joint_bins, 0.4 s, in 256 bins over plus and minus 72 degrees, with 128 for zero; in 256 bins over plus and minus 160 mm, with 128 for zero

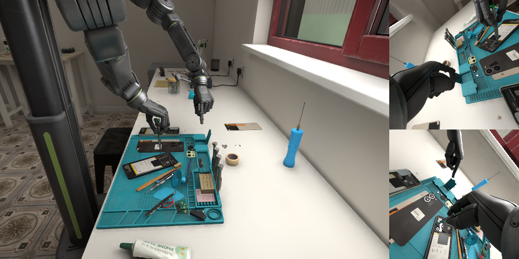R joints 23 59 -103 116 -30 -65 112, 250 -225 852, 3 -1 -100, 100 -2 3, 2, tips 13 31 105, 20 46 105, 5 47 106, -8 34 52, -18 34 47. L joints 58 -2 -120 53 114 -18 -45, 421 -120 842, -6 0 -100, -13 99 1, 0, tips 28 -65 79, 24 -89 104, 5 -33 54, -8 -32 49, -18 -31 46. Torso joints 924. Base. Camera 189 -866 1180, 24 86 -45, 96 -26 2

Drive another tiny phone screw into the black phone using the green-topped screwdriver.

135 134 121 129 121 144 119 0 127 128 128 128 128 128 128 128 128 128 128 128 128 128 128 128 128 128 128 128 128 128 0 128 128 128 128 128 128 128 128 128 128 128 128 128 128 128 128 128 128 128
